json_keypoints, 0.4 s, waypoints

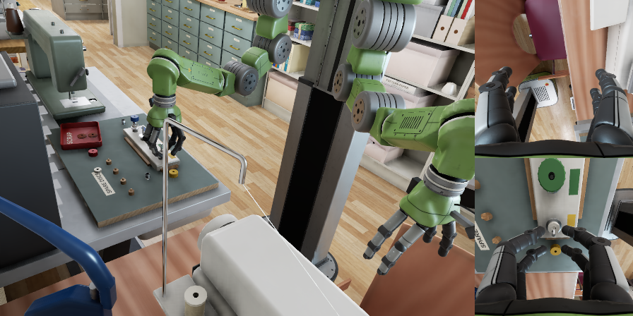R 470 -143 79, 0 0 -100, -100 2 0, 25, tips 18 -21 147, 18 21 146, -18 20 146, -18 -20 146. L 333 527 181, 0 0 -100, 96 -28 0, 126, tips 18 74 147, 18 -74 147, -18 -74 147, -18 74 147. Base. Camera 904 659 625, -58 -63 -52, -78 61 12
{"right": {"points": [469.4, -142.5, 199.4, 492.4, -143.3, 79.5, 446.9, -142.2, 79.4], "thumb": [18.1, -20.9, 146.5], "index": [18.4, 20.5, 146.5], "middle": [-18.4, 20.1, 146.2], "ring": [-18.4, -20.1, 146.2]}, "left": {"points": [332.5, 526.7, 300.9, 402.8, 506.5, 180.9, 262.4, 546.8, 180.8], "thumb": [18.4, 74.0, 146.6], "index": [18.4, -74.1, 146.5], "middle": [-18.4, -74.1, 146.5], "ring": [-18.4, 74.1, 146.5]}, "base": [0.0, 0.0, 0.000]}

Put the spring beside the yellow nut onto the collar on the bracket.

{"right": {"points": [474.9, -139.0, 231.1, 498.2, -139.6, 111.1, 451.9, -139.0, 111.1], "thumb": [18.1, -21.1, 146.0], "index": [18.4, 21.5, 146.5], "middle": [-18.4, 20.4, 146.2], "ring": [-18.4, -20.4, 146.2]}, "left": {"points": [333.0, 526.8, 301.0, 402.4, 505.3, 180.8, 262.6, 547.5, 181.3]}, "base": [-0.1, 0.0, 0.000]}
